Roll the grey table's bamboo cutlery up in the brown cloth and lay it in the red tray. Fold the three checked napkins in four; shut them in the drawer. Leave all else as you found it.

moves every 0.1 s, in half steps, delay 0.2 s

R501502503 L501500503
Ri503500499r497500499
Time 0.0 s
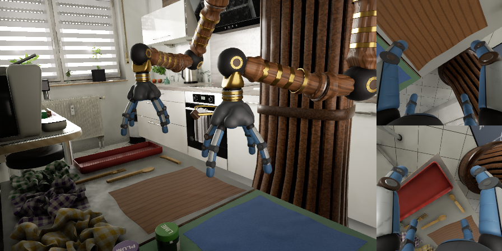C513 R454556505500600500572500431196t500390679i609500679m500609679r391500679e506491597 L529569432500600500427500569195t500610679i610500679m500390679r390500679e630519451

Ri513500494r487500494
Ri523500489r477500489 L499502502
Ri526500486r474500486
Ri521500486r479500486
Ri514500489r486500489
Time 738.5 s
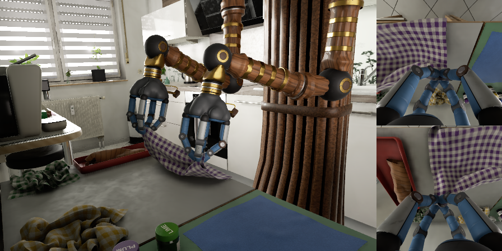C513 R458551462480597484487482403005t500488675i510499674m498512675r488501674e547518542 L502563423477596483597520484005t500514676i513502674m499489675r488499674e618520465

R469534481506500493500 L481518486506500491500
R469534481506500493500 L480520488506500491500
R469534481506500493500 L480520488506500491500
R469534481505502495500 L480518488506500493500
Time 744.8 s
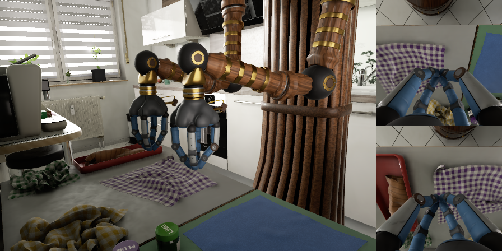C513 R463566469496600498486498401005t500488679i513500680m500512680r486500679e547517538 L501566420497600498599502485006t500513679i513500679m500487679r488500679e601517456

R512506511 L507504508r501500499
R505504507
hold
L502502502
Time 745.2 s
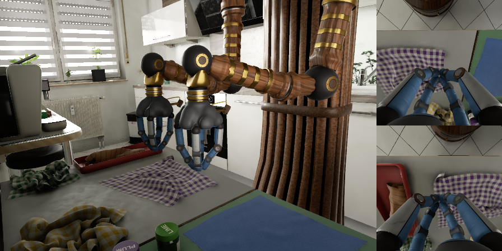C513 R467567471496600498486498401005t500488679i513500680m500512680r486500679e547518542 L503567422497600498599502485006t500513679i513500679m500487680r487500680e603517457

hold
R503504505 L503502505
R503508505 L503506505
R505512505 L505512507
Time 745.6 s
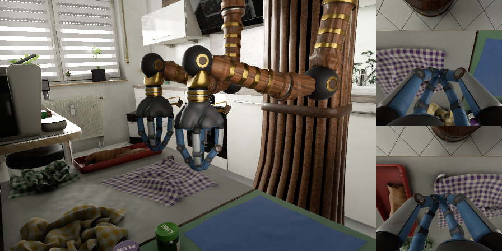C513 R467567471497600498486498401005t500488679i513500680m500512680r486500679e547518542 L503567422497600498599502485006t500513679i513500679m500487680r487500679e603518457

R505518505500500498500 L508516510
R505522505 L508520510
R507524506498502498500 L507526508500498500500
R507528508 L507528508500498498500
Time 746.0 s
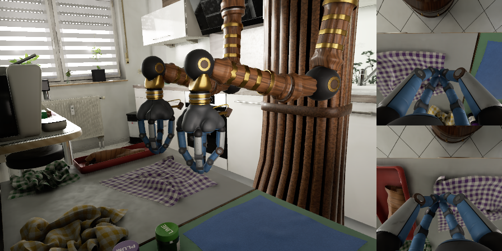C513 R467570472498600499486499401005t500488679i513500680m500512680r486500679e547518543 L505570423498600498599502485006t500513679i513500679m500487680r487500679e605518458

R503530505500500498500 L505528507
R501528504 L503526505
R502524502 L502524502
R502520502 L502518502
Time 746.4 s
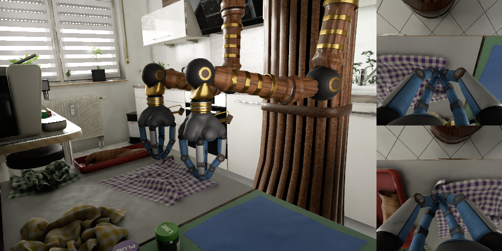C513 R468576472499600499485499401005t500488679i513500680m500512680r486500679e547519545 L506576424499600498599501486006t500513679i513500679m500487680r487500679e606518459

R501514504 L502514502
R503510505 L502510502
hold
hold
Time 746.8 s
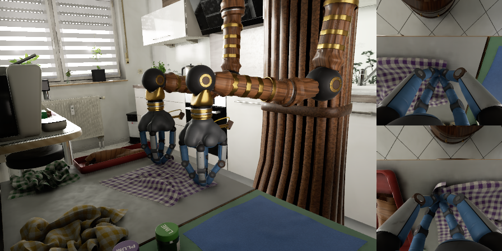C513 R468580472499600499485499401005t500488679i513500680m500512680r486500679e547519545 L506580424499600498599501486006t500513679i513500679m500487680r487500679e607518459

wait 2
L499504504
R501504504 L499506504
R501506504 L500506502
L502504502
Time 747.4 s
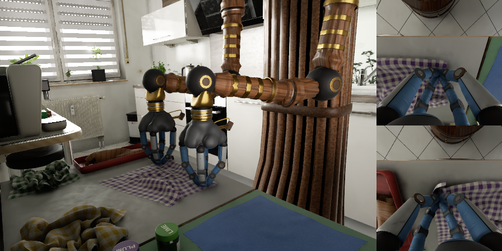C513 R468580472499600499485499401005t500488679i513500680m500512680r486500679e547519545 L506581424499600498599501486006t500513679i513500679m500487680r487500679e607518459

L502504502
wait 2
R503502503 L503504505
R507504506 L507506506
R510504510 L510506508
